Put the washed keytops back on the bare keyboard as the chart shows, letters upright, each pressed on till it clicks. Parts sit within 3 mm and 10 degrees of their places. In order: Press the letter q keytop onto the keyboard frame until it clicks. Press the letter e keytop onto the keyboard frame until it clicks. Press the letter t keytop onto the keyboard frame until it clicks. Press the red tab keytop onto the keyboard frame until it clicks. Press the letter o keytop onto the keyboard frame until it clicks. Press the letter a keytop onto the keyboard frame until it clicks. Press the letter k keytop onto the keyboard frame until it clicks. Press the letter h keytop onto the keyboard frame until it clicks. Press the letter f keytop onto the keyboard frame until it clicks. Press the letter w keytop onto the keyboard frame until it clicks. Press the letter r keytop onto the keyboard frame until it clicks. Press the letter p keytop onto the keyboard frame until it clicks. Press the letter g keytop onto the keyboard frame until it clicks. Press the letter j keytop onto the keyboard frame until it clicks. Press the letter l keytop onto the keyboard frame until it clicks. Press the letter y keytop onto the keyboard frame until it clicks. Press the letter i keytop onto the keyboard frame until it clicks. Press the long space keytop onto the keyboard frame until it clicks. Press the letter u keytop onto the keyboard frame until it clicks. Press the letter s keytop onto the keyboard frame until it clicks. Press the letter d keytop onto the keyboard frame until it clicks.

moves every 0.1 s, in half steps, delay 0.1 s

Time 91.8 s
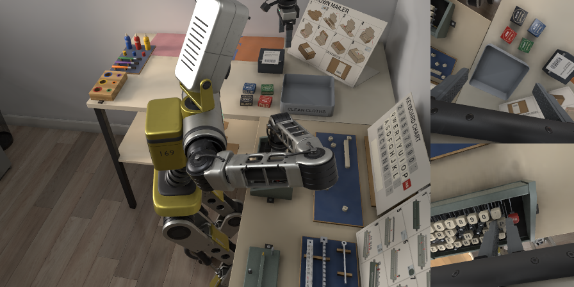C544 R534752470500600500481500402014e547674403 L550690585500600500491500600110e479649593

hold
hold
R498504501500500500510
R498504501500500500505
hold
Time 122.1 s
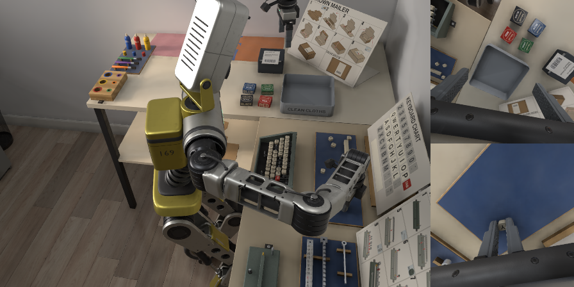C544 R585764440500600500562500579014e542693384 L550690585500600500491500600110e479649593

R486472514500496500500
R471480529500492500500
R451476549498486501500e507478514
R435464565499480503500
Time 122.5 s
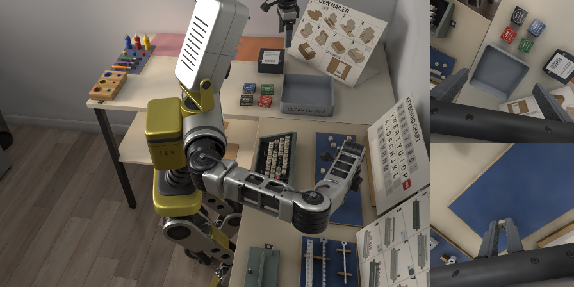C544 R581758444501600500558500581014e542691385 L550690585500600500491500600110e479649593

R422450578501478502500
R415446585500476500500
R412456587500476500500
R412470587500476500500
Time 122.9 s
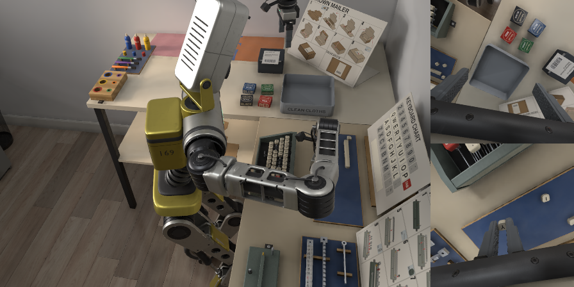C544 R564748461501600500544500590014e545685391 L550690585500600500491500600110e479649593

R412486587501474502500
R413496586501474502500e523484581
R422502578501478502500
R435502565500482500500
